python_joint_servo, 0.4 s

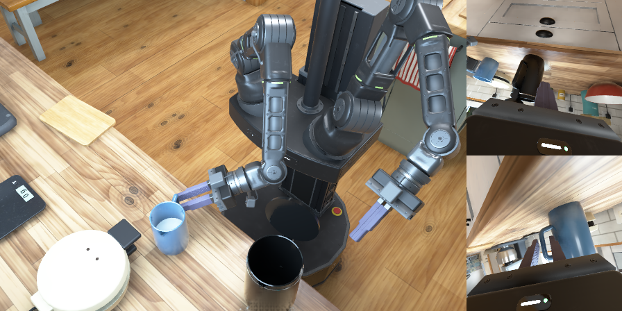R joints -65 57 -22 105 100 -68 -35, 557 -4 970, 78 -55 -31, 60 80 6, 26. L joints 44 -29 -4 132 43 44 -91, 397 408 1088, 75 -13 -64, 18 98 0, 0. Torso joints 537. Camera 918 515 1900, -48 -43 -77, -68 74 0
right.servo_j([-1.138, 0.991, -0.384, 1.836, 1.748, -1.187, -0.602])
right.gripper.move(0.026)
left.servo_j([0.773, -0.501, -0.076, 2.304, 0.744, 0.776, -1.586])
left.gripper.move(0.000)
torso.move(0.537)

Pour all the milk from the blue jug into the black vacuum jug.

right.gripper.move(0.000)
